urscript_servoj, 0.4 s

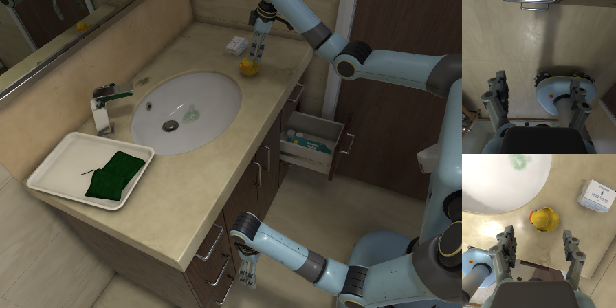R joints 84 11 52 8 -108 -30, 742 -341 579, 31 3 -95, 38 -92 10, 84. L joints 27 0 91 0 -115 0, 476 242 222, -12 0 -99, 0 -100 0, 104. Torso joints 236. Camera 281 602 1241, 36 -55 -76, -89 -46 -9
servoj([1.4684, 0.1896, 0.8995, 0.1423, -1.8827, -0.5200]) # right
rq_move(48) # right
servoj([0.4690, 0.0028, 1.5921, 0.0052, -2.0057, 0.0012]) # left
rq_move(0) # left
set_torso([0.236])

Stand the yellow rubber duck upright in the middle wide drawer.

servoj([1.4629, 0.1842, 0.8747, 0.1314, -1.8503, -0.4834]) # right
rq_move(55) # right
servoj([0.4699, 0.0029, 1.5905, 0.0055, -2.0054, 0.0012]) # left
